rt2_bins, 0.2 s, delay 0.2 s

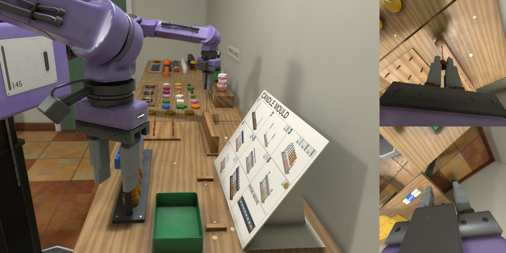R 601 -348 255, 0 0 -100, 99 -13 0, 42. L 520 564 189, 0 0 -100, 92 -39 0, 13. Base. Camera 826 -711 498, -27 90 -35, 95 30 2

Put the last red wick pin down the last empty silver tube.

0 128 128 128 128 128 128 140 128 128 155 128 128 128 240 128 128 128
